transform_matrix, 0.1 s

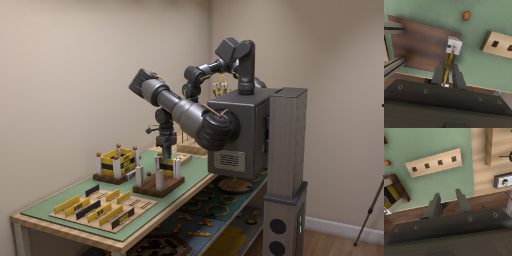R 455 -335 190, 0 0 -100, -1 -100 0, 37. L 454 -78 117, 0 0 -100, -1 -100 0, 21. Base. Camera -464 1445 727, 44 -86 -25, -89 -45 -2
right matrix: 1.000 -0.005 0.001 0.455 -0.005 -1.000 -0.001 -0.335 0.001 0.001 -1.000 0.190; gripper: 0.037
left matrix: 1.000 -0.006 -0.002 0.454 -0.006 -1.000 0.002 -0.078 -0.002 -0.002 -1.000 0.117; gripper: 0.021
base: 0.000 0.000 0.000

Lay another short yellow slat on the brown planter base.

right matrix: 1.000 -0.005 0.002 0.455 -0.005 -1.000 -0.001 -0.335 0.002 0.001 -1.000 0.190
left matrix: 1.000 -0.002 -0.003 0.453 -0.002 -1.000 0.002 -0.078 -0.003 -0.002 -1.000 0.124
base: 0.000 0.000 0.001
